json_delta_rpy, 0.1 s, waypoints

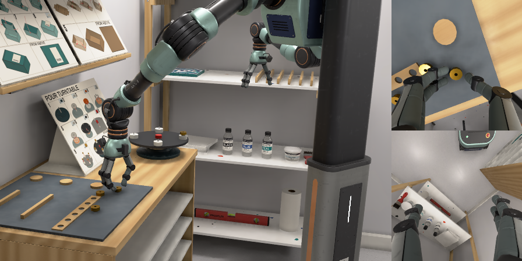R 591 -260 228, 0 0 -100, 0 100 0, 126, tips 0 -75 146, 12 74 147, -12 74 147. L 214 619 34, 0 0 -100, 20 -98 0, 30, tips 0 24 145, 12 -23 146, -12 -24 146. Base. Camera -1156 1301 595, 79 -56 -25, -57 -82 3

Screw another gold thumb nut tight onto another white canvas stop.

{"right": {"position": {"x": 0.2, "y": -0.6, "z": -0.2}, "rotation": {"roll": 0.1, "pitch": -0.1, "yaw": 0.0}, "thumb": {"thumb_x": 0.0, "thumb_y": 0.1, "thumb_z": 0.0}, "index": {"index_x": 0.0, "index_y": -0.1, "index_z": 0.0}, "middle": {"middle_x": 0.0, "middle_y": -0.1, "middle_z": 0.0}}, "left": {"position": {"x": 0.1, "y": -0.4, "z": -9.0}, "rotation": {"roll": 0.0, "pitch": -1.0, "yaw": 0.0}, "grip": 0.25, "thumb": {"thumb_x": 0.0, "thumb_y": 1.7, "thumb_z": 0.9}, "index": {"index_x": 0.0, "index_y": -0.7, "index_z": 0.9}, "middle": {"middle_x": 0.0, "middle_y": -0.7, "middle_z": 0.9}}, "base": {"forward": -0.3, "left": 0.5, "turn_left": 0.0}}
